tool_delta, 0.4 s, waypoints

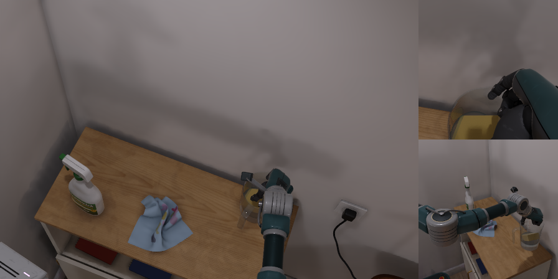R 268 1436 629, -26 95 18, 57 0 82, 45, tips 15 6 125, 15 88 125, 7 44 74, -10 41 65, -21 39 59. Camera 1598, 7 88 48, 100 -8 0

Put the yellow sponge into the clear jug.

R529500416500500500501t500499500i500500500m500500500r500500500l500500500
